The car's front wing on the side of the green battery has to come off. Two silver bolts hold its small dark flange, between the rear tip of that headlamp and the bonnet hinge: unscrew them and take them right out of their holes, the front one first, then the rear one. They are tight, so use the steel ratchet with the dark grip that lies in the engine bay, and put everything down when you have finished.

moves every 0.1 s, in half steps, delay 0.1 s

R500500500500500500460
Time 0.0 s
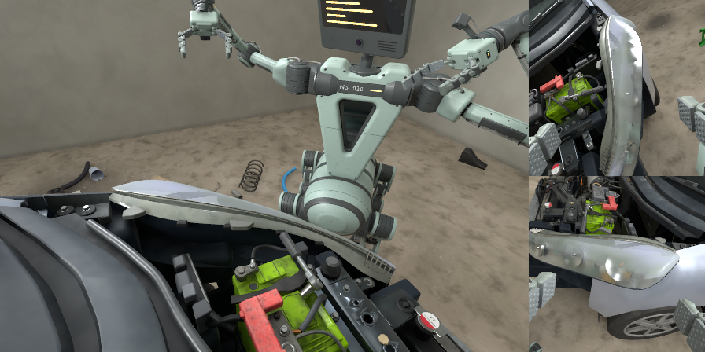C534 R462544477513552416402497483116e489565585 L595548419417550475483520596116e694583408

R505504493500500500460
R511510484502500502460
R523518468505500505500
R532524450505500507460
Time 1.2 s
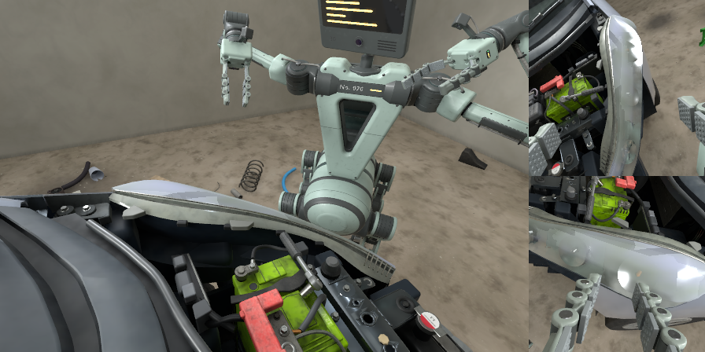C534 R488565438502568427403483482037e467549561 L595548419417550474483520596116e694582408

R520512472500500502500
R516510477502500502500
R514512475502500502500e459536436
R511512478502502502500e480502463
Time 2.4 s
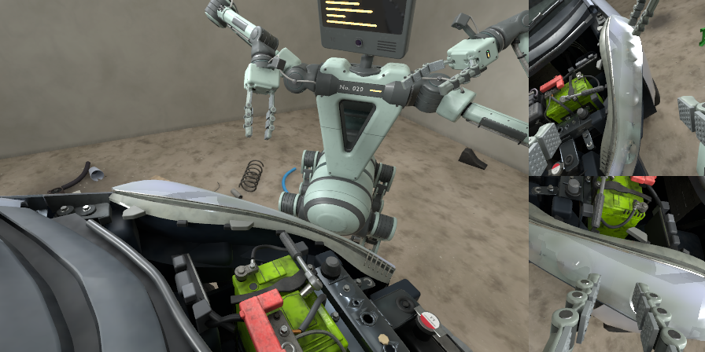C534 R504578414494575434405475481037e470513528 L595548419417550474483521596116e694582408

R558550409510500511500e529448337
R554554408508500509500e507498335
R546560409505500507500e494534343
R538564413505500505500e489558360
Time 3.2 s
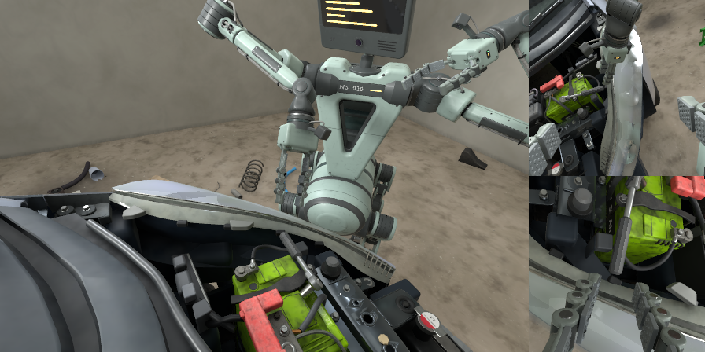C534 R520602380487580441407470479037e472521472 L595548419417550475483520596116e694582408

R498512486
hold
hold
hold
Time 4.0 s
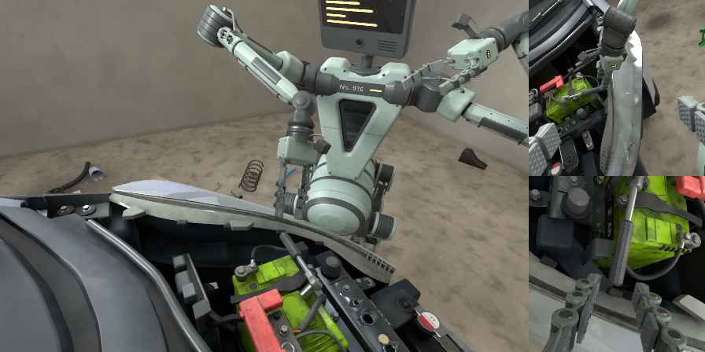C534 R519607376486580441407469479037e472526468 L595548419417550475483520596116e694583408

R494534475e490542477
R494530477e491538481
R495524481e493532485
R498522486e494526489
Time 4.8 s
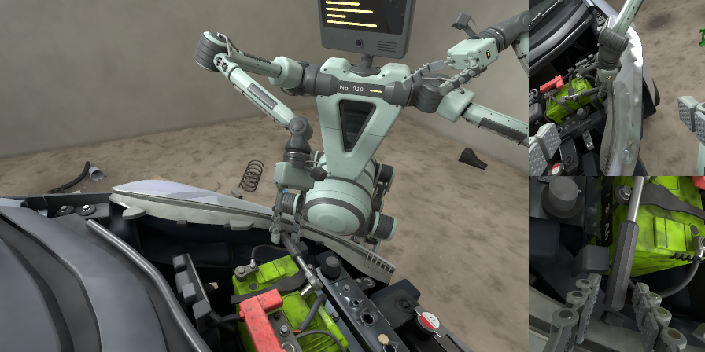C534 R517618368486579441407468479037e470539461 L595548419417550475483520596116e694583408

hold
R502498500500500500463
hold
R500500500
hold
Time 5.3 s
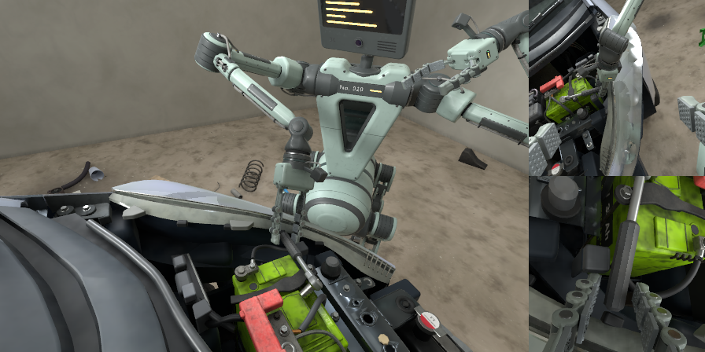C534 R517617368486579441407468479037e470539461 L595548419417550475483520596116e694583408

hold
hold
hold
hold
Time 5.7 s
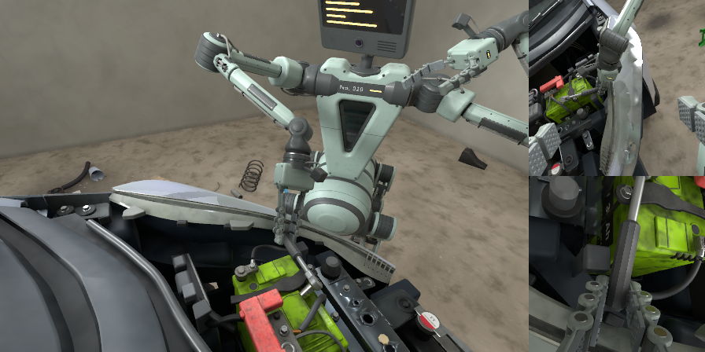C534 R517617368486579441407468479019e470539461 L595548419417550475483520596116e694583408

hold
hold
R500494500e498496500 L500496500e498496498
R500482500e498484500 L500482500e498484498
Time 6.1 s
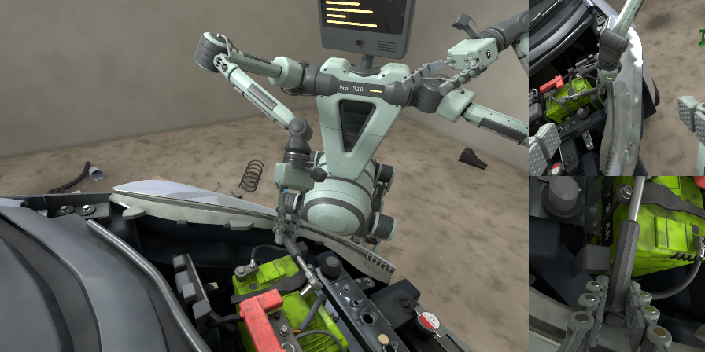C534 R517617368486580441407468479019e470539461 L595548419417550475483520596116e694582408

R500464498e498468502 L500466500e500466500
R500452500e499458504 L500456502e502454500
R500450500e499456504 L500452502e500450498
R500456500e498458502 L500456500e500456498
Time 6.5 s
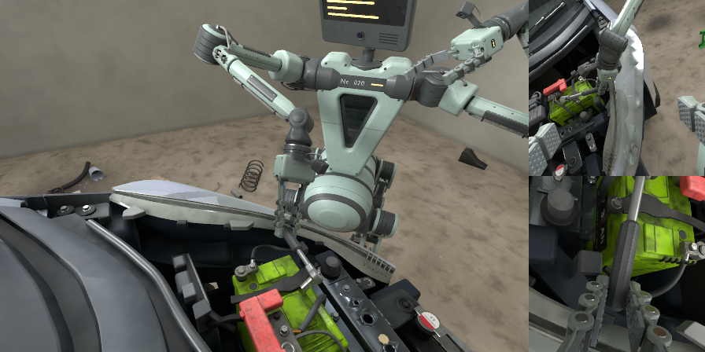C534 R517609368486580441407468479019e470530462 L595540419417550475483520596116e694573408

R502468500e498464498 L500470500e500470502
R502484500e498480498 L500486500e501488504
Re498494500
hold
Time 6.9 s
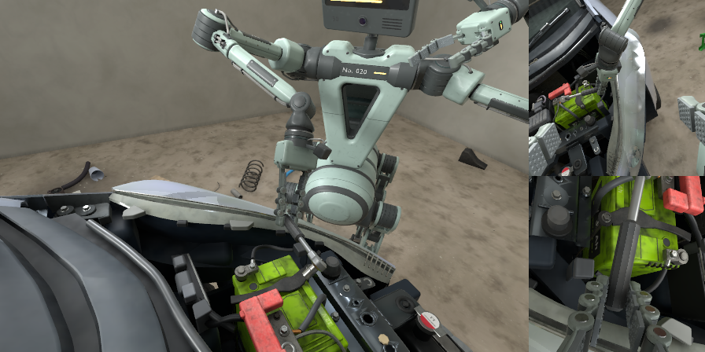C534 R517604368486580441407469479019e470525461 L595535419417550475483520596116e694569408

hold
hold
R502486502 L494504489498508498460
R505472503 L486508474493516497460
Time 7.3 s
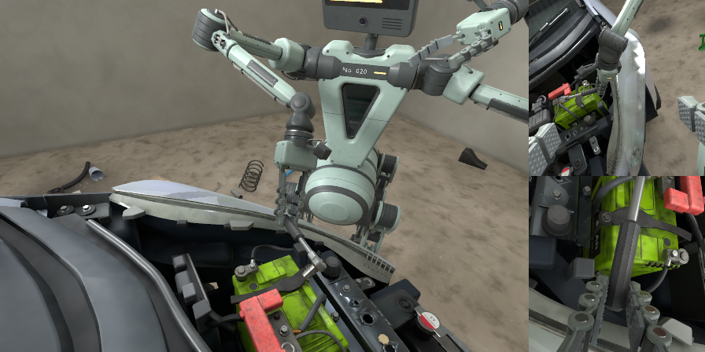C534 R517603368486580441407468479019e470525461 L595535418417550476485521597116e693570408

R511452504 L476514455491528493460
R515436508500498498500 L467518439486538490500
R521428517503496495500 L461522427484544489460
R529426528509494490500e498474525 L461524423482548489460
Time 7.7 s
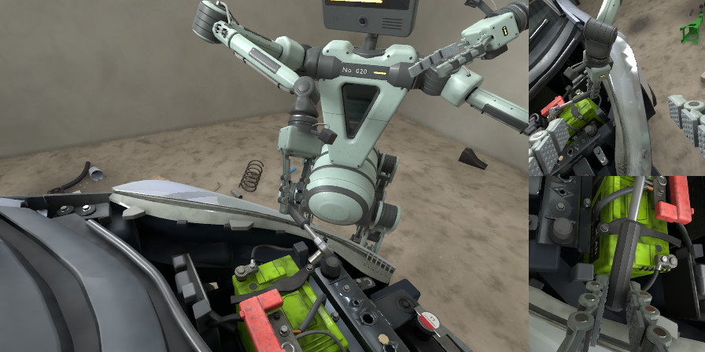C534 R520592370488580442407469478019e471518465 L589538407416554492509529595089e683578402

R539434540516490485500e492484524 L458524422480550489460
R547446549521484480500e490490524 L458526420480548489463
R552460558526480475500e487500520 L458526422480548489500e446474467
R553468564530478473500e491500518 L458526422480548489500e464446469
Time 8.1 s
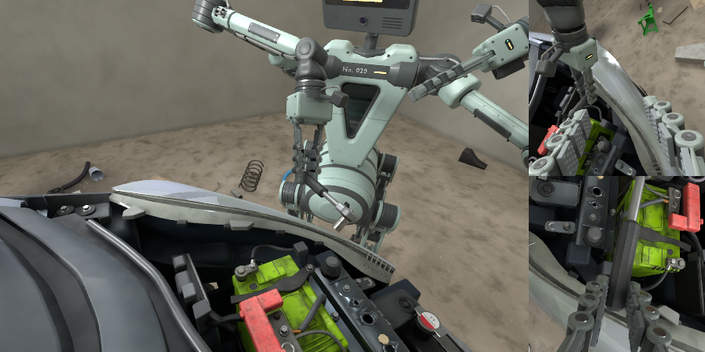C534 R529579380503588453407485465019e469515470 L580544390423561516547538579045e668578394

R551474562528480473500e496494513 L457526422480548489500e467432471
R546480555524482476500 L454532431482544489500e457434473
R533486541519486483500 L454542455487532492500e456464481
R523492527514492487500e502498500 L455548483489518496500
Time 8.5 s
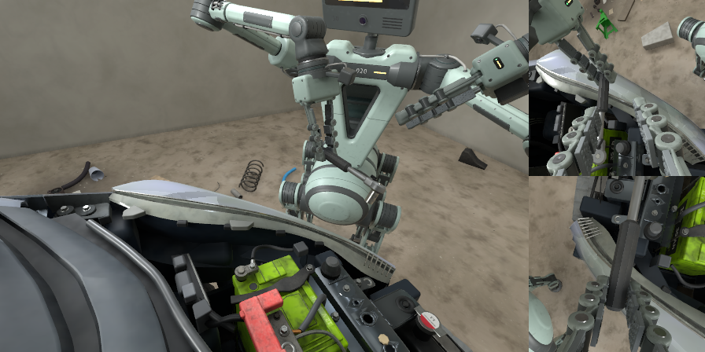C534 R540573393526593475414511451019e467516472 L568553374439571535576541550037e658567388

R512496512507496493500e504492501 L464538502494508499500
R503498504 L477526508
L489512506
R500500500
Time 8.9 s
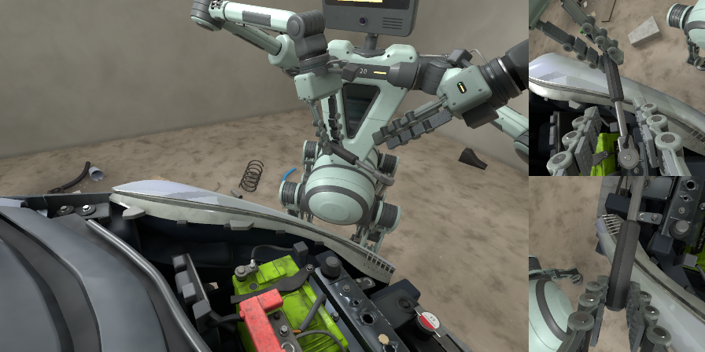C534 R542572395530593479415515449019e468514472 L563559375441572535578542546037e655569388

hold
hold
hold
L500500500
L494506503
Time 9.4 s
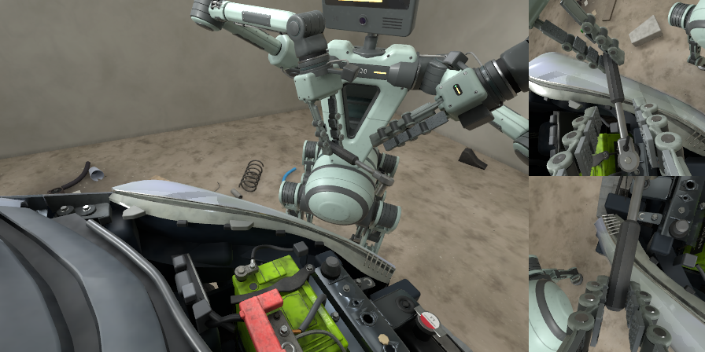C534 R542573395529593479415515450019e468514472 L563559375440572535578542546037e655569388

L487516508
L476528514500500498500
L465540522500498498500
L461544523
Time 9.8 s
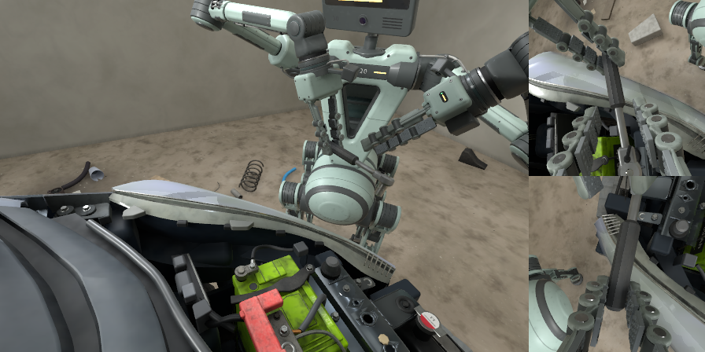C534 R542573395529593479415515450019e468514472 L556566379441573534578542547037e653572388

L467540520
L474532516
L480524512
L487516508
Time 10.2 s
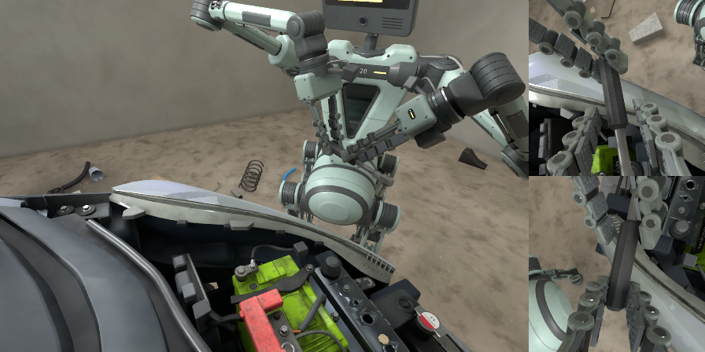C534 R542573395529593479415515450019e468514472 L551573381441573534578542547037e651577389

hold
hold
L502498500498500500463
hold
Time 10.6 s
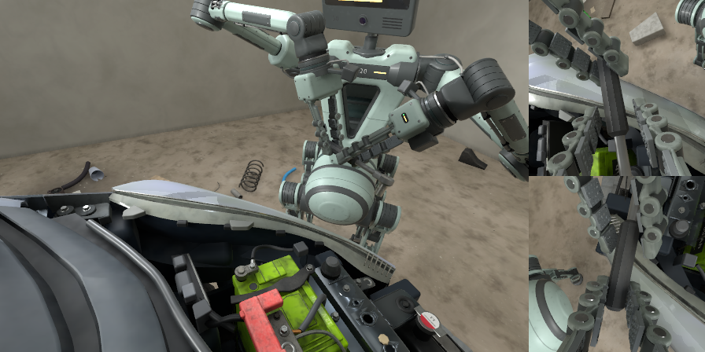C534 R542573395529593479415515450019e468514472 L551573382440573534578542546037e651577389

L500500500500500500500
hold
hold
hold
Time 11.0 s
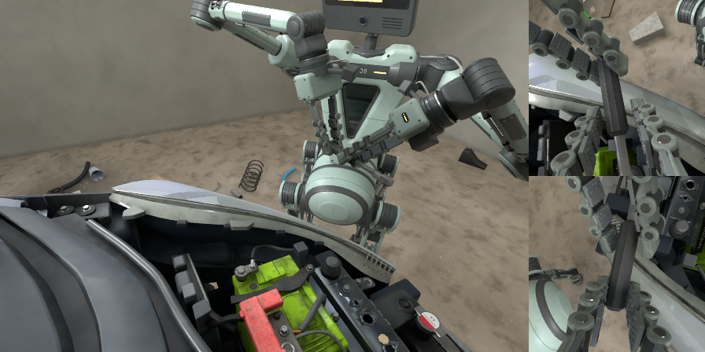C534 R542573395529593479415515450019e468514472 L551573382440573534578542546022e651577389

hold
hold
hold
hold
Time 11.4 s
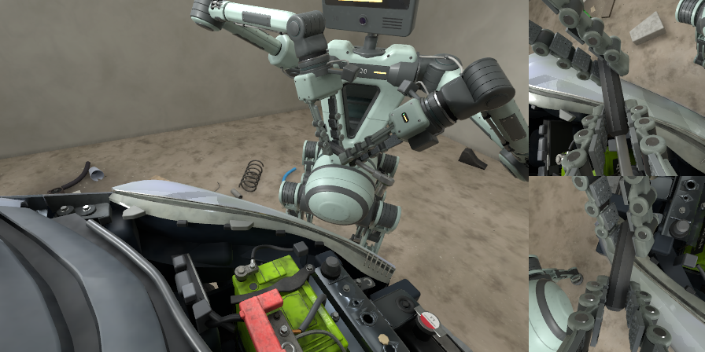C534 R542573395530593479415515449019e468515472 L551573382440573534578542546019e651577389

R500500500500500500511
hold
hold
L500498500
hold
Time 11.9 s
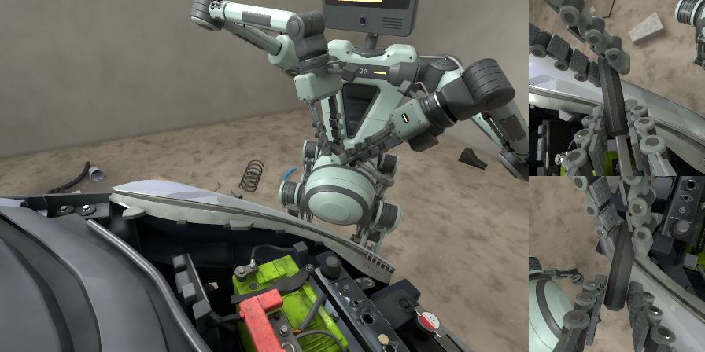C534 R542573395530593479415515449030e468515472 L551574382441573534578542546019e651577389

R500500500
R500500500494500503500
R500500500486500511500
R500502502477498520500
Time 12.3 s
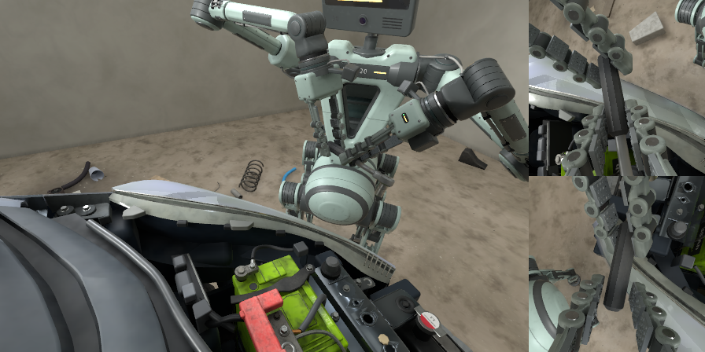C534 R542573395526593474415510449030e468513473 L551574382441573534578542546019e651577389

R502502502466498528500
R502502502459498533500e517460519
R503500504457498534500
R502500502462498529500
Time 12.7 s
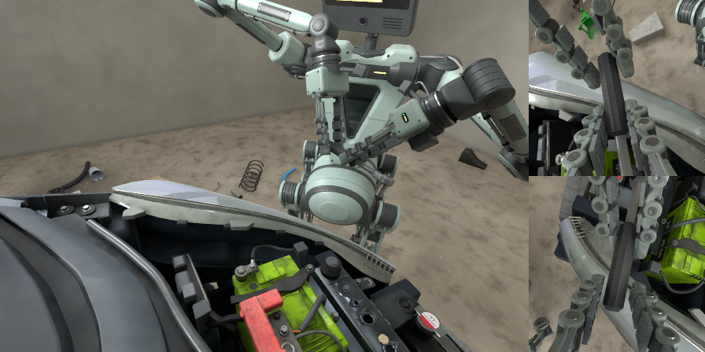C534 R542573395505585448417475450030e472504477 L551573382440573534578542546019e651577389

R500500502471498523500
R500500500482498515470
hold
R500500500
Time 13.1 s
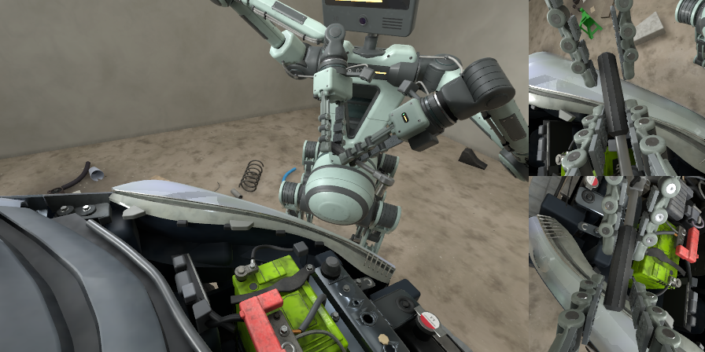C534 R543573395497577436422458454030e476500477 L551573382440573534578542546019e651577389

hold
hold
hold
hold
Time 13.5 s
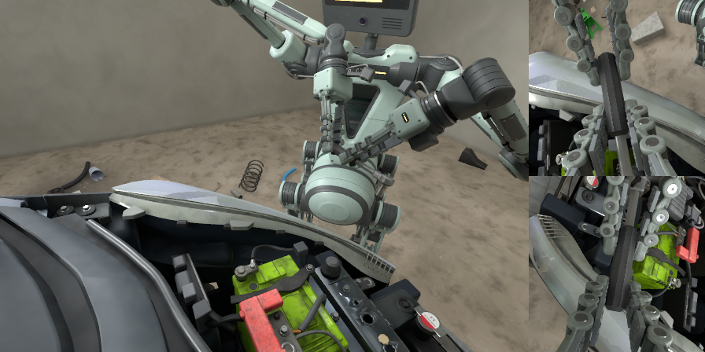C534 R543573395497577436422458454019e476500477 L551573382440573534578542547019e651577389

hold
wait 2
L500500500500500500511
hold
hold
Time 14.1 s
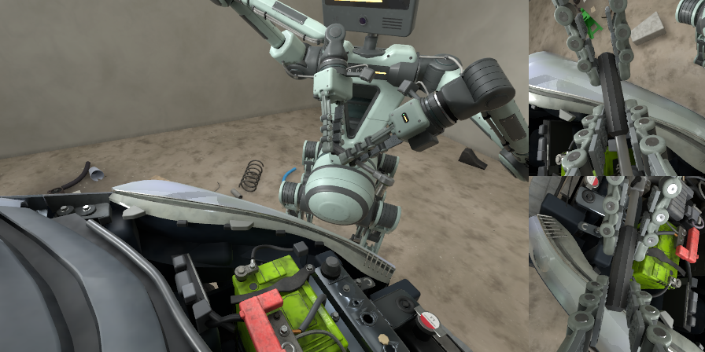C534 R543573395497577436422458453018e476500477 L551573382440573534578542547019e651577389

hold
hold
hold
L506494497
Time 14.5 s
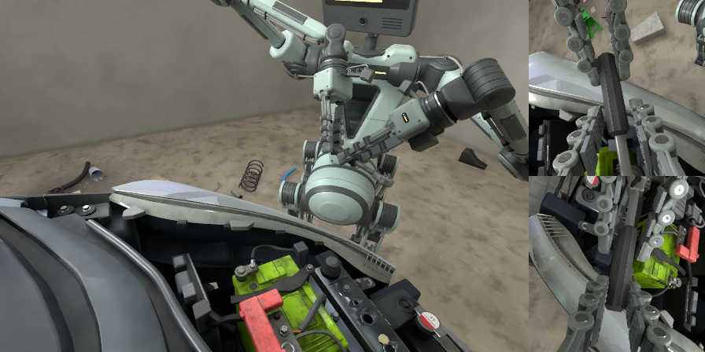C534 R542573395496577436422458454018e476500477 L551573382440573534578542547030e651577389

L513484492
L524474486491502497500
L533466480476506490500
L536466476461510484487
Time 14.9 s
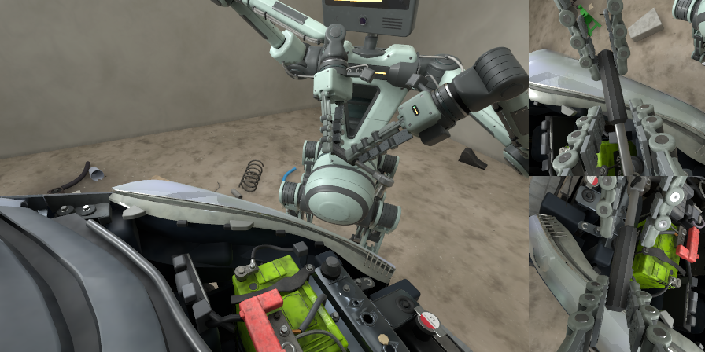C534 R543573395496577436422458454018e476500477 L557567378445579526581544539030e653572388

L533474476448512480500
L529482477444512479500e517428495
L527484477441512477500e526428500
L521490480450510482500e522442500
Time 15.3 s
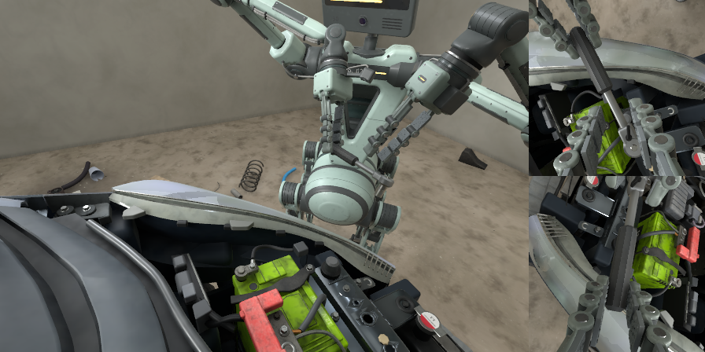C534 R543573395496577436422458454018e476500477 L562563373458591497590542515020e656558387

L510502486470508489500e515466504
L503510491485504494500e509484503
hold
hold
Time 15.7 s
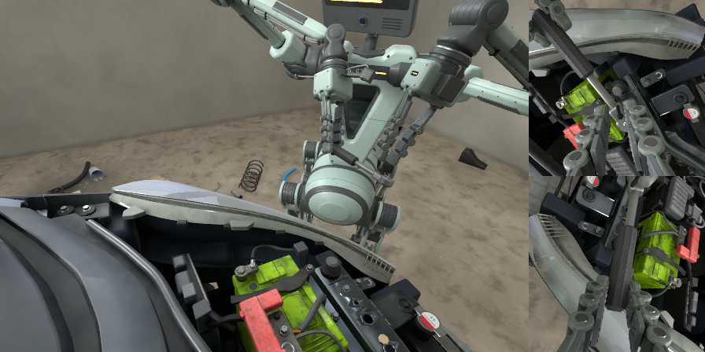C534 R543573395496577436422458454018e476500477 L564564371463592484592538506017e658553388

hold
hold
L498510498502500500500
L493520497504500499500
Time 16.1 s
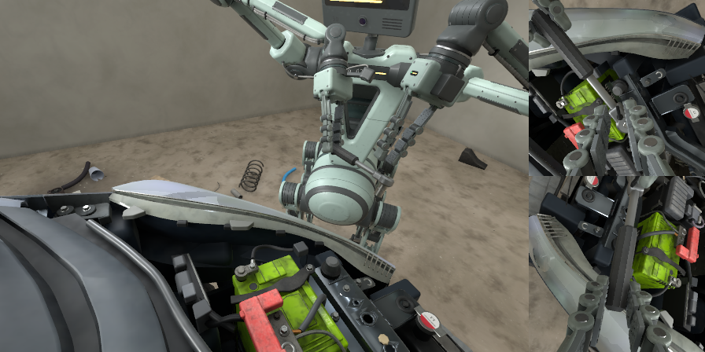C534 R543573395496577436422458454018e476500477 L563565371463592485592538506017e658553388

L493522495
L493518497
L494512499
L496506499
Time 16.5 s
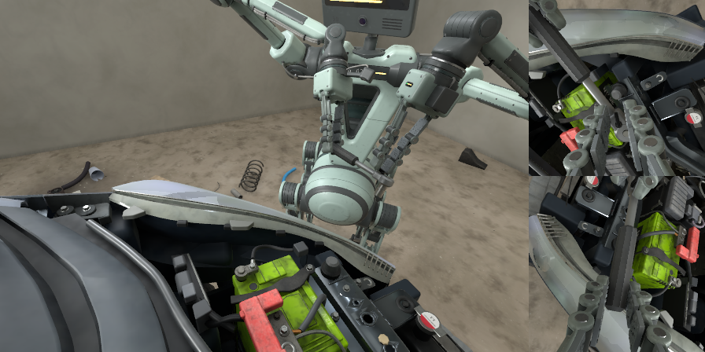C534 R543573395496577436422458454018e476500477 L562569370463592486592538506017e658555387

hold
hold
L500500502500500500483
hold
hold
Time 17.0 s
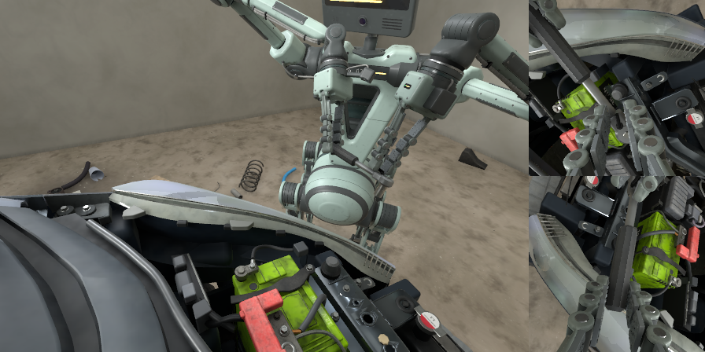C534 R543573395496577437422458454018e476500477 L562569370463592486592538506017e657555387

hold
hold
hold
hold
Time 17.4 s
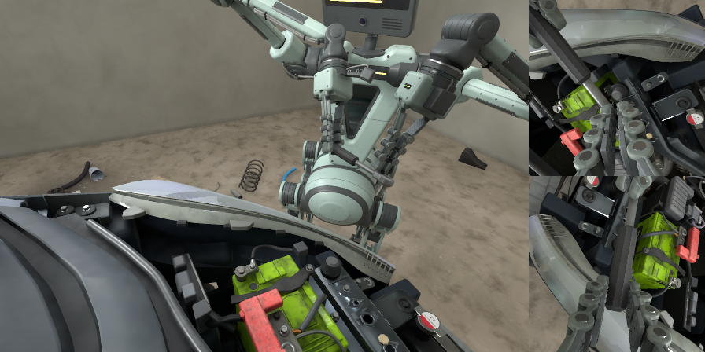C534 R543573395497577436422458453018e476500477 L562569371463592486592538506003e657555387

hold
hold
hold
L498500498507486503500
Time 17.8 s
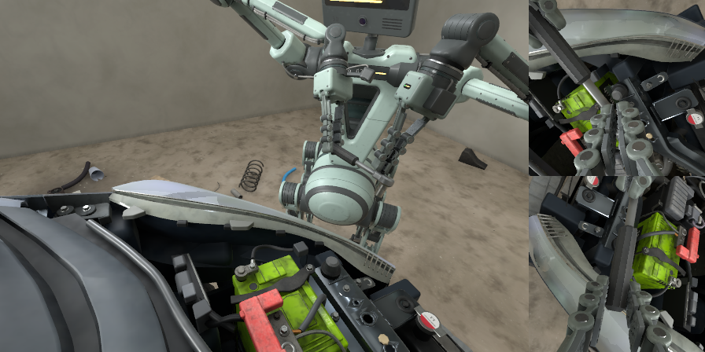C534 R543573395497577436422458453018e476500477 L562569371463592486592538508003e657555387

L496498499511470506500
L496498499518454509500
L493496497523440514500
L493496495527430516500
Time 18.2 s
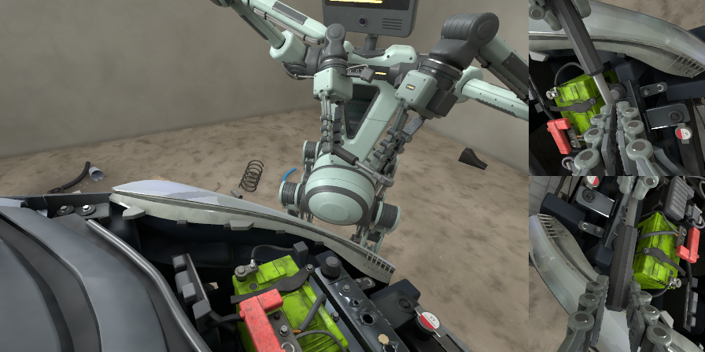C534 R543573395497577436422458453018e476500477 L560569370461591486581541541003e657556387

L495496493529428515500
L495498495525436514500
L497498494518448511511
L499500496511470506500
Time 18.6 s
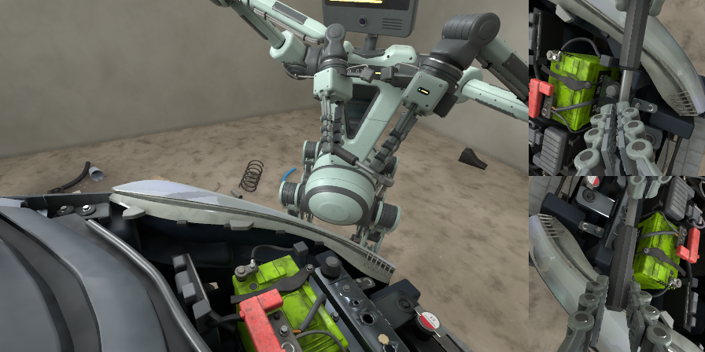C534 R543573395497577437422458453018e476500477 L559568369459590483546536581003e657556387

hold
hold
hold
hold
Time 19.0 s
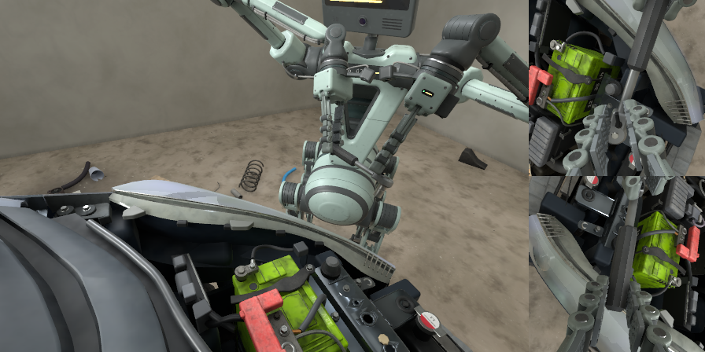C534 R542574395496577437422458454018e476500477 L559568369459590483544535583017e657556387

L500498502
L502492502
L507484503
L511472506503506504500
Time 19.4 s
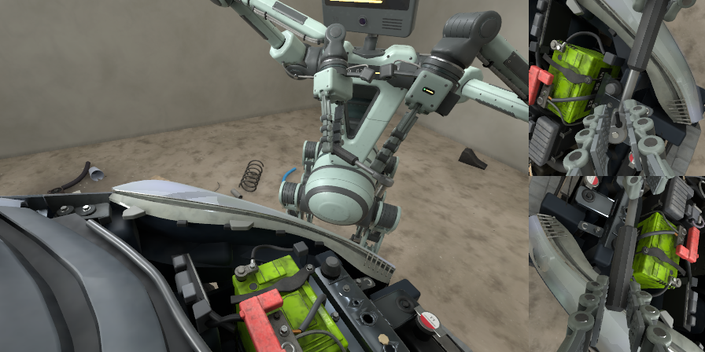C534 R543573395496577436422458454018e476500477 L560566369459590483544535583017e658556387

L516464511503518508500
L513470514509536515500
L507482515514554524520
L502492512516562526500
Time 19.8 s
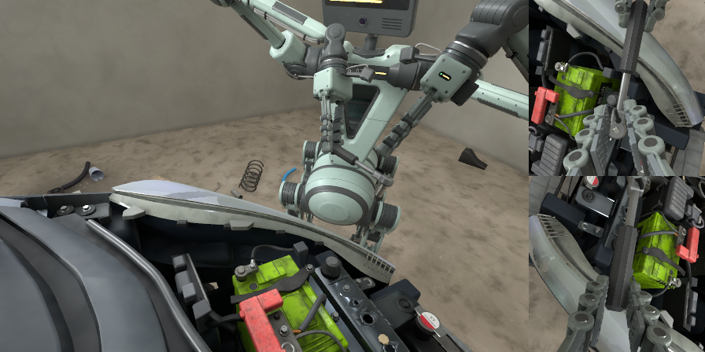C534 R542573395497577436422458454018e476500477 L563560372447585502560536571017e662558389

L500496512516560526500
L498498512514550522500
L500498510511538516500
L501498504506522509500
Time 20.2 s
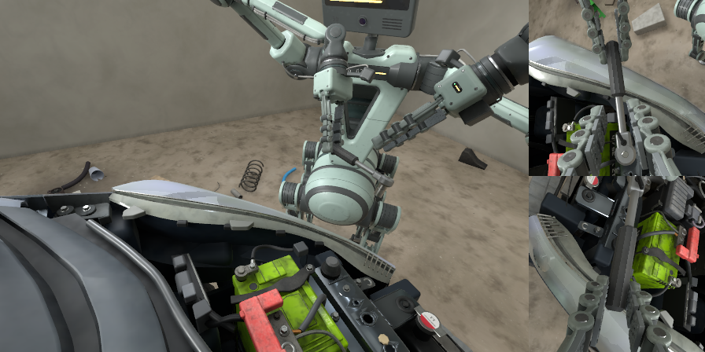C534 R543573395496577436422458454018e476500477 L563559374440573533577541548036e659565388

L500500502
hold
hold
hold
